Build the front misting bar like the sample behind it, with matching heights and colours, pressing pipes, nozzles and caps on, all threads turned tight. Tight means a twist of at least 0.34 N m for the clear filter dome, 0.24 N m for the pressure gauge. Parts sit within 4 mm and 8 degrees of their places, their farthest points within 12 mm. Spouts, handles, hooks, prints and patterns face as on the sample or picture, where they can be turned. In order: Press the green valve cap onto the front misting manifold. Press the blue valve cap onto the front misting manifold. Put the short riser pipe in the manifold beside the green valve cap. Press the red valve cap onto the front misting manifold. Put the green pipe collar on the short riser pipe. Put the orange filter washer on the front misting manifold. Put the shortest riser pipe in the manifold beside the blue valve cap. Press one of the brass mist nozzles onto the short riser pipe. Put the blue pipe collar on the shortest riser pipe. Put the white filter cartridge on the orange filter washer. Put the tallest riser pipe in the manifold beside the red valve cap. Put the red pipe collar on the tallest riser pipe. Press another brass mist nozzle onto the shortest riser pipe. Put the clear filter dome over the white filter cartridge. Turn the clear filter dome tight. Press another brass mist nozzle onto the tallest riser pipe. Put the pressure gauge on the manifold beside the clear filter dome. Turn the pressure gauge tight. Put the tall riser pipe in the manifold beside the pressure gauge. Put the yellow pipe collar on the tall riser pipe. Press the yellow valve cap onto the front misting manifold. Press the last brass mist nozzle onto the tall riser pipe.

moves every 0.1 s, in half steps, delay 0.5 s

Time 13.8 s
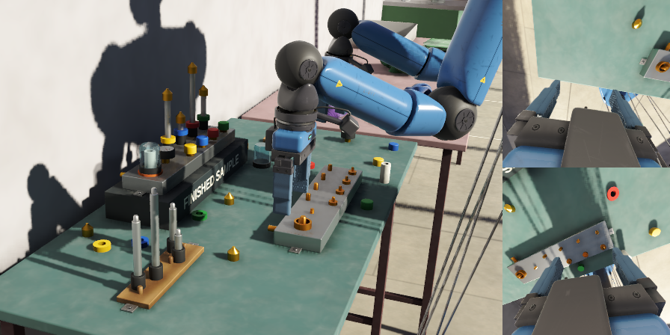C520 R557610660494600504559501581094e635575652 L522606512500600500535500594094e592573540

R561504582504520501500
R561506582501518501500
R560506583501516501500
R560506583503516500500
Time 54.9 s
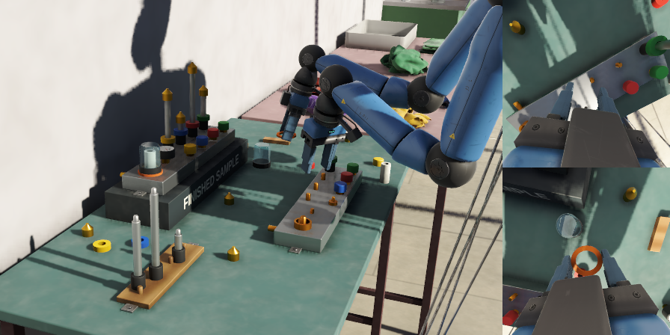C520 R530638700473596499494500600055e617597668 L542634626488597520586500551047e604605563

R506500392499470501500 L429494420499466499500
R506500392497470500500 L429494420497466497500
R504500391499468499500 L431492422497466497500
R504500391500468500500 L431492422499466499500
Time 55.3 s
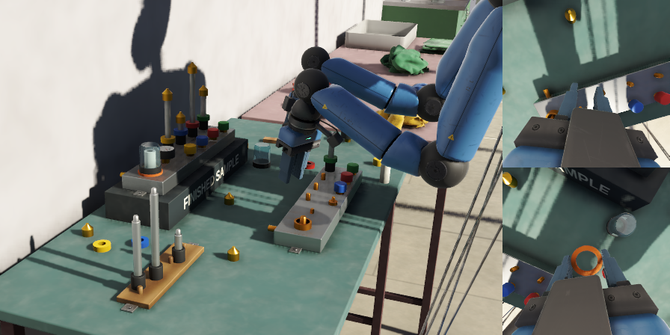C520 R531636676474596493470499595055e621600660 L526634609486598516572499569032e599604561

R506498389500470500500 L429492420499466499500
R506496392499470501500 L429492420499468499500
R506496392497470500500 L431492422499470499500
R506498392499472499500 L431496422497470497500
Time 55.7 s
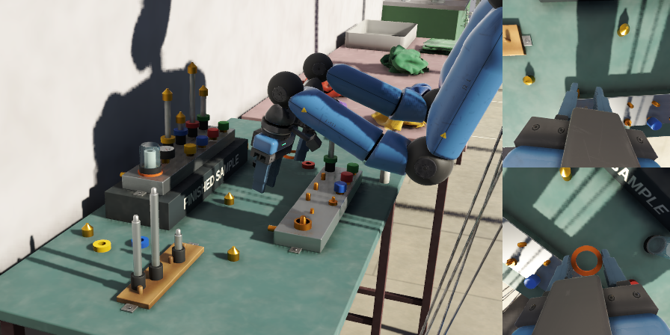C520 R532636651477596486448500586055e622601654 L510633591484598511552499585032e590602560

R506500392500474500500 L429500423497474497500
R506504392499476501500 L428508427500478497500
R503506392497476500500 L430516431500482497500
R503514395497480500500 L445518448500490500500
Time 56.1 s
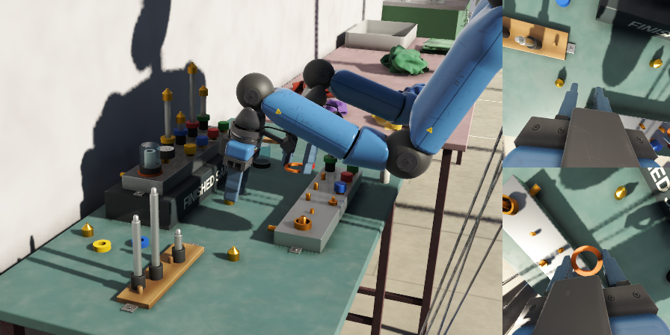C520 R533636627481596482430499571055e621600647 L494631574484599506529499596032e579598557

R503522401499484501500 L463516467499496501500
R503522422 L481508485
R500518449500496500500 L494500497
R500512476
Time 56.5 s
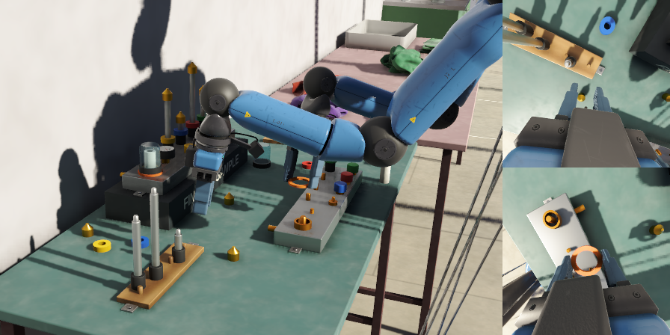C520 R534636603485596478417500555055e617598639 L478632557486599502509500600032e565590552

hold
hold
hold
R500510500
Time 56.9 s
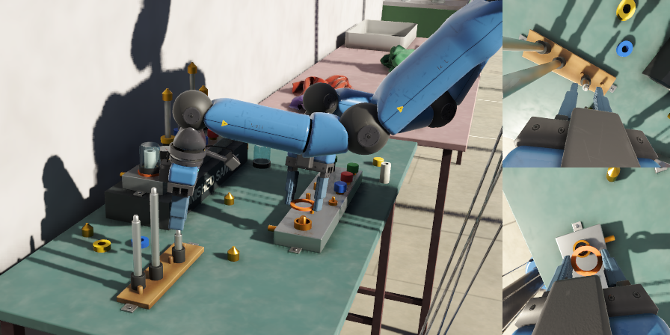C520 R534641582487596476411500545055e613594631 L469635548487599501503500600032e557584549

R500520500
R500520500
R500516500
R500514500
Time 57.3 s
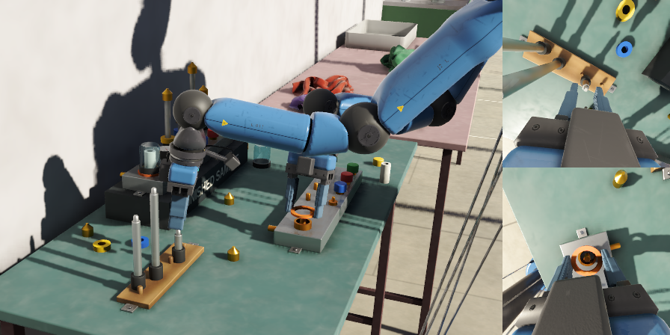C520 R534642578488596475410500544055e612593629 L469635549486599500504500600032e557584549

R500512500
R500508500
hold
hold
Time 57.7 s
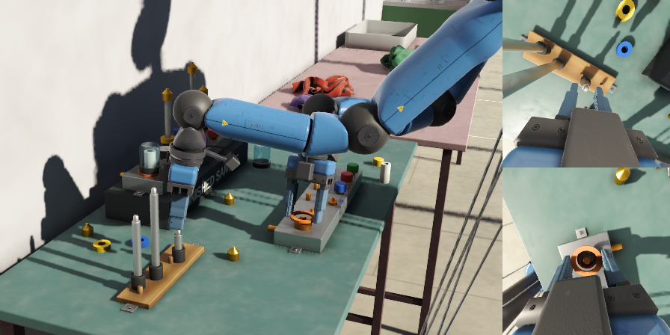C520 R534645578488596475410500544055e612593629 L469635549486599500504500600032e557584549

hold
L500512500
L500528500
L501540501
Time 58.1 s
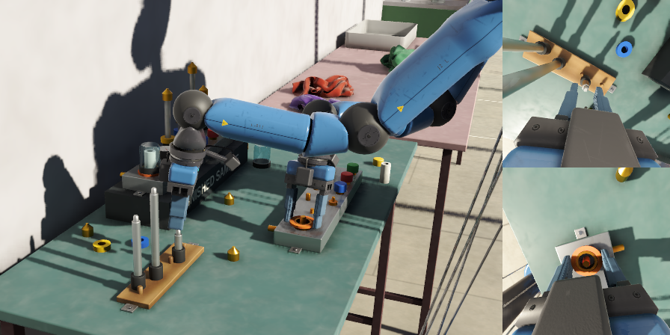C520 R534648578488596475410500544055e612593629 L469635549486599500504500600032e557584549

L500546500
L500540500
L500526500
L500512500
